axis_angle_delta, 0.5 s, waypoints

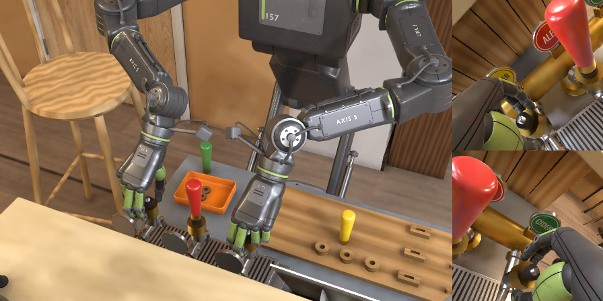R 627 -107 154, 0 -1 -100, 99 -14 0, 41, tips 15 19 124, 23 75 126, 6 74 125, -10 40 64, -22 40 57. L 625 112 153, -1 -1 -100, -99 13 1, 41, tips 16 -19 125, 24 -75 125, 6 -74 125, -10 -41 62, -22 -39 58. Base. Camera 1284 384 985, -69 -33 -65, -42 91 -2

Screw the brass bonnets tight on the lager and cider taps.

right position: 0.0 -0.1 0.0; rotation: 0.01 0.00 1.00 43.3; gripper: 4.0; thumb: 0.0 0.1 0.0; index: 0.0 0.0 0.0; middle: 0.0 0.0 0.0; ring: 0.0 0.0 0.1; little: 0.1 -0.2 0.2
left position: 0.1 -0.1 0.2; rotation: 0.01 0.00 1.00 43.9; thumb: 0.0 0.0 0.0; index: 0.0 0.0 0.0; middle: 0.0 0.0 0.0; ring: 0.0 0.0 0.3; little: 0.0 0.0 0.1
base: 0.0 0.0 0.0
